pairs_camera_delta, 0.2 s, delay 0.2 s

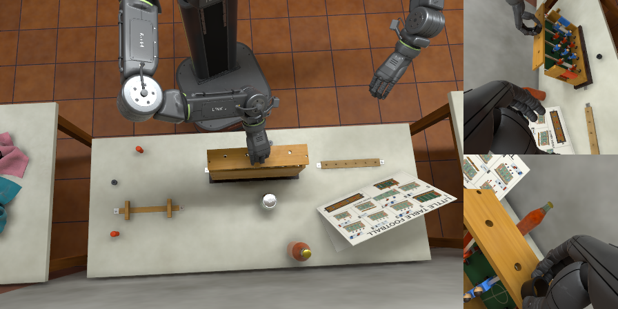R 85 -11 1063, -7 27 96, 34 91 -23, 21, tips 12 21 104, 18 53 105, 3 55 105, -10 48 102, -23 73 92. L 446 -204 1021, 21 46 86, 78 -61 13, 50, tips 13 -8 105, 18 -71 105, 3 -71 105, -11 -71 102, -23 -73 92. Base. Camera 1946, 0 -21 -98

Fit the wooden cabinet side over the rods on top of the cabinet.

R: position x=+1 y=+1 z=+5 rotation rx=+0.0 ry=+0.6 rz=+1.0 grip=-15 thumb thumb_x=+2 thumb_y=+21 thumb_z=-7 index index_x=-1 index_y=-13 index_z=-5 middle middle_x=+1 middle_y=-10 middle_z=-4 ring ring_x=+0 ring_y=+0 ring_z=+0 little little_x=+0 little_y=+0 little_z=+0 | L: position x=+0 y=+0 z=+0 grip=+1 thumb thumb_x=+0 thumb_y=+1 thumb_z=+0 index index_x=+0 index_y=+0 index_z=+0 middle middle_x=+1 middle_y=+0 middle_z=+0 little little_x=+0 little_y=+0 little_z=+0 | base forward=+0 left=+0 turn_left=+0.0
